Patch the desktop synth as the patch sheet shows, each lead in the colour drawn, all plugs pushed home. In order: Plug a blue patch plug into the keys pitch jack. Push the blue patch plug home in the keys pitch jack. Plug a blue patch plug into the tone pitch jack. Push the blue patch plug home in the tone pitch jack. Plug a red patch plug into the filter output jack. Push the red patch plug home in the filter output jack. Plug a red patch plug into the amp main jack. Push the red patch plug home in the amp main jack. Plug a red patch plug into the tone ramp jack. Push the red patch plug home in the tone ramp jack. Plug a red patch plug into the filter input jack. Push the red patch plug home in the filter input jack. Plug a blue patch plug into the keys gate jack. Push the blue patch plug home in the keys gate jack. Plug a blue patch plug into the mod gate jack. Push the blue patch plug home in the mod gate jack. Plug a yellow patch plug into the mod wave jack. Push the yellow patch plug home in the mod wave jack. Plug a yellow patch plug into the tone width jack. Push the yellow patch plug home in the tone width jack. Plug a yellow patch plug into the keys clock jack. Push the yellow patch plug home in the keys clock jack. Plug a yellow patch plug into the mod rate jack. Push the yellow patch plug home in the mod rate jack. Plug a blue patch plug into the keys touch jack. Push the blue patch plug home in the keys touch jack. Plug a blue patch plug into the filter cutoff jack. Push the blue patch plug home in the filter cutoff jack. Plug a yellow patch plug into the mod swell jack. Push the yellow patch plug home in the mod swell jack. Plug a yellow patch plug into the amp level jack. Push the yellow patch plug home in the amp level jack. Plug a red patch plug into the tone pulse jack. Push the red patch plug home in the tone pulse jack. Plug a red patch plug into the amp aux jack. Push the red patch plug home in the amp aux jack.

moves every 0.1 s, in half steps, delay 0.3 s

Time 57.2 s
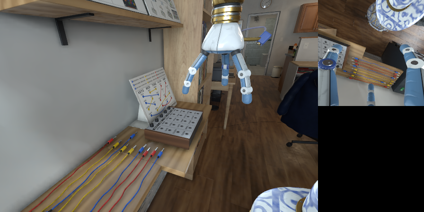C523 R537527346500600500444500417142t500418647i571541647m429541647e603472299

hold
B503501500
B510502500
B519504500
B527506500
B534507500
B539508499
B541509499
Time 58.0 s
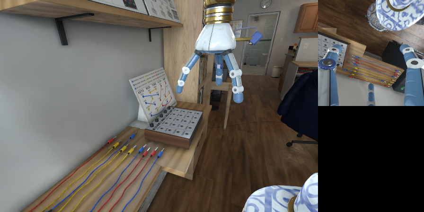C523 R530527349500600500444500417142t500418647i571541647m429541647e596472302

B541509500
B540509500
B534508500
B528506500
B520504500
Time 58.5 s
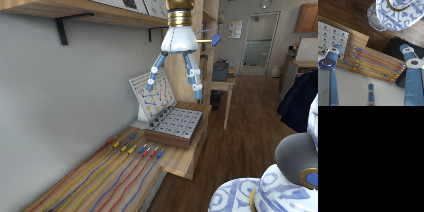C523 R507527358501600500444500417142t500418647i571541647m429541647e575472310

B510502500
hold
hold
hold
hold
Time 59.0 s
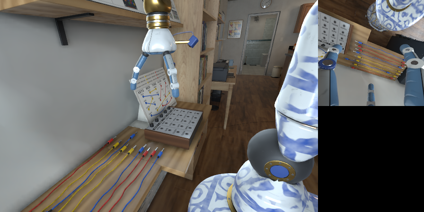C523 R500527360501600500444500417142t500418647i571541647m429541647e567472314

hold
R500506500502500499500t500501500i499500500m501500500
R497514502506498498500t500507500i494497500m506497500
R495528507509496495500t500512500i490494500m510494500
R495544509514496492500t500511500i491494500m509494500
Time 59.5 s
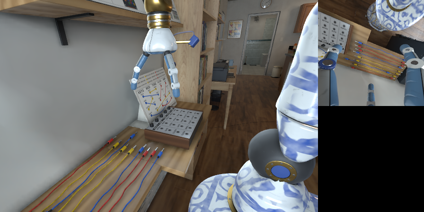C523 R500528361501600501444501417142t500419647i570541647m430541647e567472314

R491566512521494488500t500508499i491495499m509495499
R488584514527492486500t500506500i491495500m509495500
R486598518530492484500t500505500i490495500m510495500
R486608521534490481500t500506500i490494500m510494500
R483612521536490482500t500507500i490494500m510494500
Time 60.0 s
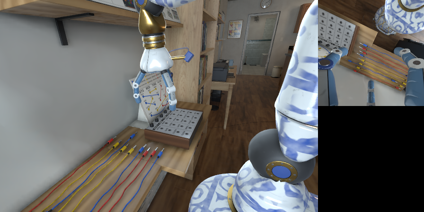C523 R499543364509598516449519416114t500434647i556532647m444532647e564471314

R483614521536492482500t500508500i490494500m510494500
R485616520536496482500t500508500i490494500m510494500
R485612517535498483500t500508500i490494500m510494500
R487604513530498487500t500508500i490494500m510494500
R492594509525498490500t500508500i489494500m511494500
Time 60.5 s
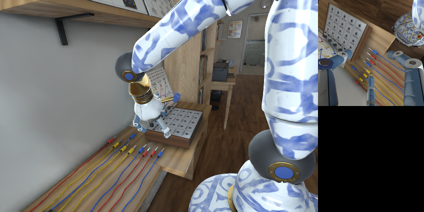C523 R495573370525585547462553425083t500445647i541524647m459524647e545473322

R497576505518498494500t500511500i489494500m511494500
R498556501t500512500i489494500m511494500
R500536500503500500500t500512500i490494500m510494500
R500520500t500512500i495497500m505497500
R500508500t500513500i496498500m504498500
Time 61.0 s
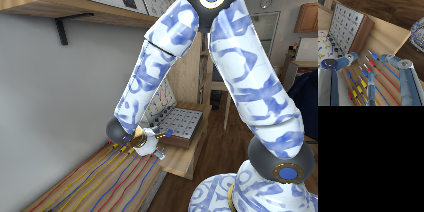C523 R494597373531571563468570436046t500462647i523514647m476514647e520484328

R500502500t500507500i498499499m502499499
Rt500507497i488493495m512493495
Rt500502500i500499500m500499500
Rt500505499i496497498m504497498
Rt500512496i489494494m511494494
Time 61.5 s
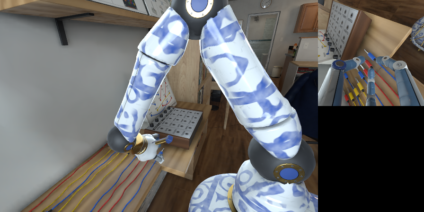C523 R494599373531571563468570437021t500477645i514508645m486508645e518485329

Rt500499500i503502501m497502501
Rt500497502i507504503m493504503
R501500502
R506506511
R512514521502498499500
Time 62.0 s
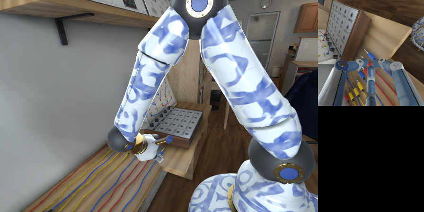C523 R494599373531571563468570437019t500480645i514508645m486508645e518485329

R515518529
R517520532500498500500
R517522525
R511522511500498500500
R508520501
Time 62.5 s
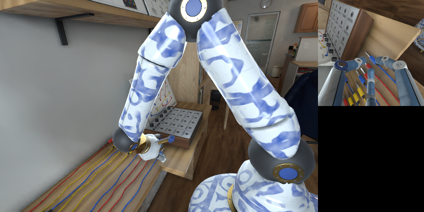C523 R497602379531571564469571436026t500479647i518510646m482510646e516487331

R507520499
R504518499
R502514499
Rm500502501
R501506502i501504501m500504501
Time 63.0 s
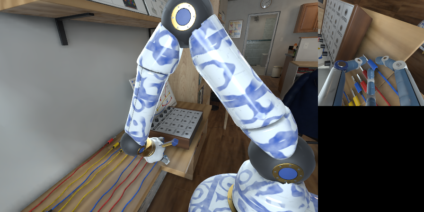C523 R499608380530570564470571436025t500479647i518509646m482509646e513489332

Rt500506500i496501501m504502501
Rt500510500i492499501m509499501
Rt500503499i496502500m504502500
Rt500503498i495501499m505501499
Rt500502499m504501499
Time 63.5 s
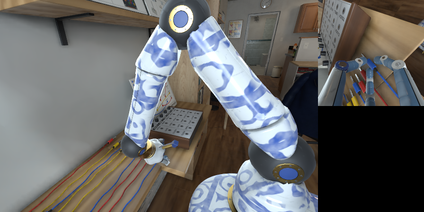C523 R499609380530571564470571436016t500484647i515505646m485505646e512490332

Ri496501499m505501499
Rt500502500
hold
R501500502
R501498502
R501496502
Ri496500499
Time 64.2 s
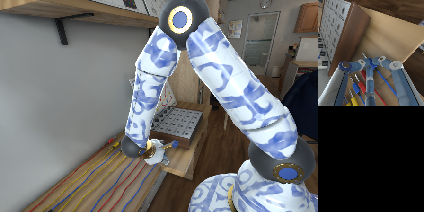C523 R499609380530571564470571436011t500487646i513504645m487504645e512490332

R500490500i496500499
R500478500
R502466499
R500456500
R500462500
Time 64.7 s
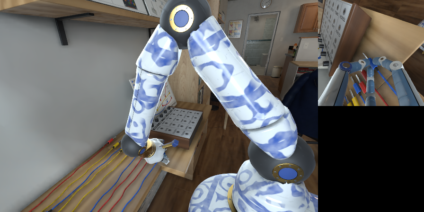C523 R499607380530571564470571436011t500488646i514506646m487506646e514488332

R500480500
hold
hold
hold
R500494500
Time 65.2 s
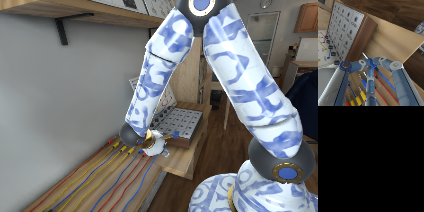C523 R499599380530571564470571436011t500488646i514506646m487506646e520484330

R500484500498502501500
R501472502494506505500
R501464502486512508500
R502456503478520514500
R505454509470528521500
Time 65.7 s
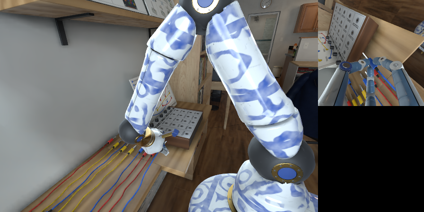C523 R499595380530574561466568435011t500488646i514506646m487506646e524482330

R510456513466532522500
R514458517464536523500
R520460522463540524500
R528462526463542524500
R531462529466544524500
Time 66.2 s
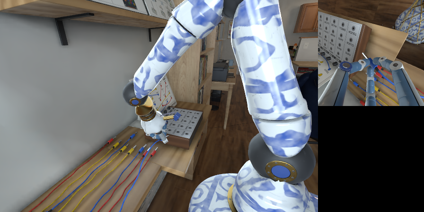C523 R501584382528591532439542433011t500488645i514506646m487506646e539476331

R532462531469544525500
R534464534472544529500
R534470537475544533500
R534480540478536537500
R532490544482528542500
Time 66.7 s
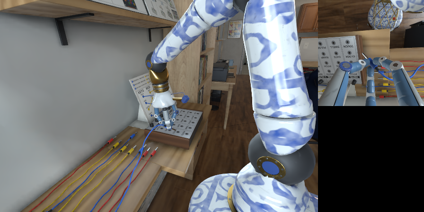C523 R509574389506600492408502460011t500488645i514506646m487506646e547475335

R530494548487518548500
R524498550495510552500
R513502546500506556500
R499506541504506553500
R481506543504506548500
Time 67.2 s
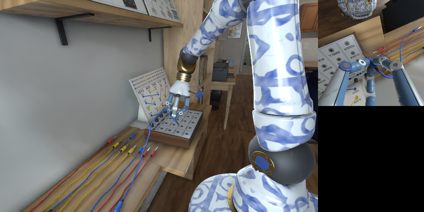C523 R515571400466592482409463480011t500488645i514506646m487506646e553476341

R465508546506506541500
R457518546505504529500
R458526541502502519500
R467534529
R477536516
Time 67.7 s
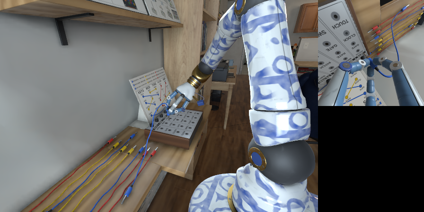C523 R508573413432572487430431482011t500488645i514506646m487506646e556481354

R488530504
R496520501
R500510500
hold
hold
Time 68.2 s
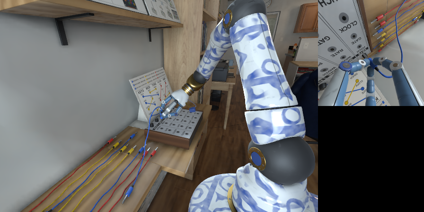C523 R503581418429569487433428482011t500488645i514506646m487506646e554486362

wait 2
R498508497498500501500
R498518494496500501500
R499522496496500501500
R499522498497500500500
R499522498
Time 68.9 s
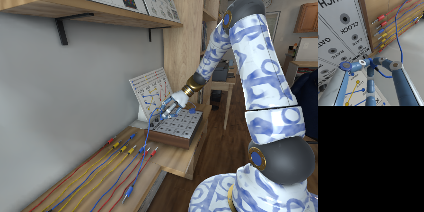C523 R502583417429569487433428483011t500488645i514506646m487506646e554487364

R499520498
R500516500
R500512500
R500508500
hold
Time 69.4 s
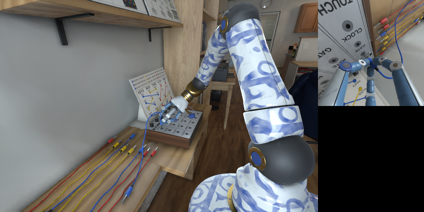C523 R502589416429569486433427484011t500488645i514506646m487506646e554489367

hold
hold
Rt500499500i497499499m503499499
Rt500497500i499501499m500501499
Rt500494501i502503500m497503500
Rt500493501i504503500m496503500
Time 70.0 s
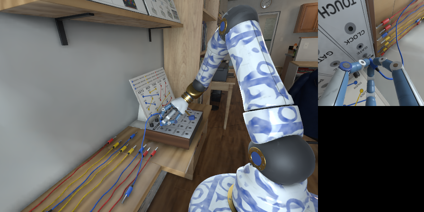C523 R502590416429569486433427484011t500488645i513507646m487506646e554489367

Rm496503501
Ri502501501m498501501
R499498498501500494500
R496496498502500480500
R493496498507500467500
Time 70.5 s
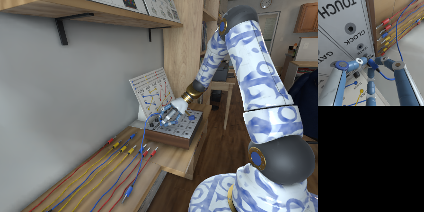C523 R502590416429569486433427484023t500480646i517510646m483510646e554489368

R490494497508500458500
R490494497509500453500
R489494499510500451500
R489494499510500451500
R488494497510500451500
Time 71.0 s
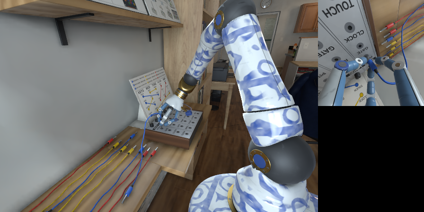C523 R501589416457590491413456480024t500480646i517510647m483510647e546485359

R489496499510502451500
R490496497509502457500
R493498498507500469500t500505500i495497500m505497500
R497498500503500485500
Rt500505500i495497500m505497500
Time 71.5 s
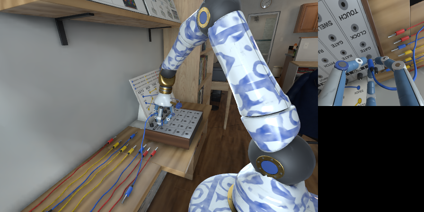C523 R499588416496600499402496478023t500480646i517510647m483510647e533485352

Rt500505500i495497499m505497499
Rt500505500i495497499m505497499
Rt500499500i497498500m501500500
Rt500511494i486492491m514492491
Rt500523486i473484478m528484478
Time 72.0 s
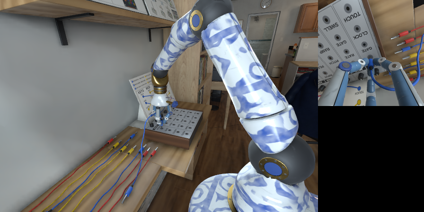C523 R499588416500600500402500478011t500486647i511506647m488507647e530486351

Rt500526483i470483474m531482474
Rt500522486i474485479m527484479
R500502500
R500508500t500521487
R500516500
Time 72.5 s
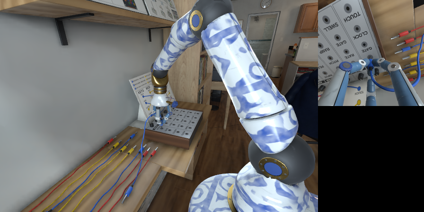C523 R499588416500600500402500478007t500488646i509506646m490506646e530486351

R500522500t500524485i471483476m530482475
R500526500t500527482i469481471m533480471
R502526499t500529480i466480468m535479467
R502530499
R500530500
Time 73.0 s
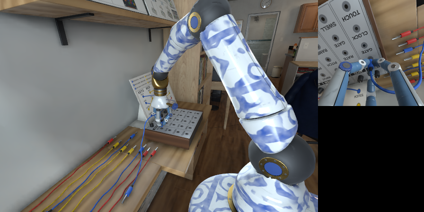C523 R500591416500600500402500478007t500488646i509506646m490506646e529487352

R500522500
hold
hold
hold
R500508500500500500500
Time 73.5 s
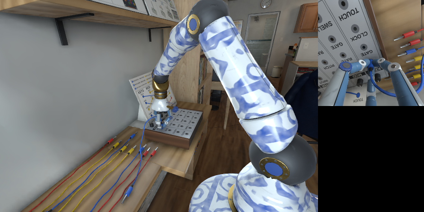C523 R500594416499600501402500478006t500488645i508506645m490506645e529488353

R500500500t500522486i473483478m528483478
R499498498t500508496i490494494m511494494
Rt500499500i500501500m501500500
Ri501501500m500501500
Rt500499499m499501499
Rt500499499i501501499m499501499
Rt500496500i506503500m496503500
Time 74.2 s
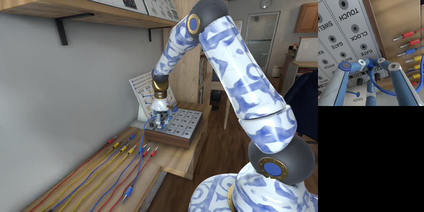C523 R500593416499600501402500478011t500485646i510507646m488507647e529487353

Rt500494500i507504500m495503500
Rt500495501i506503501
Rt500498501m498501501
Rt500499501i502501501m498501501
R503494500501500502500
R506484501501500504500i501500500
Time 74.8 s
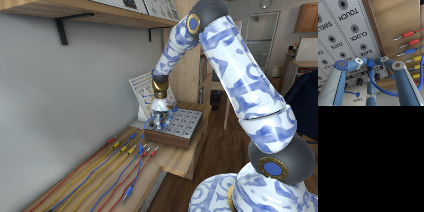C523 R499594416500600501402500478024t500479646i517510646m483510646e529487353

R510468503498500514500
R515456503496500524500
R520448502490504533500
R520444500484510538500
R511450489475520533500
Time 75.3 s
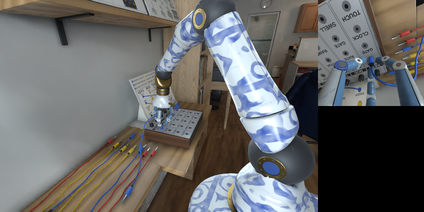C523 R501587416489599500403490478026t500479647i518511646m482511647e535484351

R502462473464532523500
R483480452455544505500
R469494435449552490500
R459504425446552479500
R457510419443552473500e460514504
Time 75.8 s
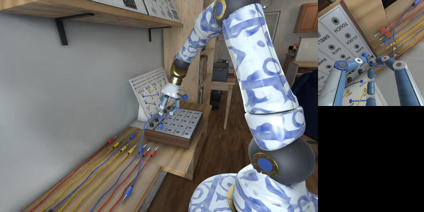C523 R502576410465592482406467510026t500479647i518511646m481511647e544481351

R456512418444552468500
R456510418447550465500
R457510417448548462500
R457512417448548460500
R453512415453548456500
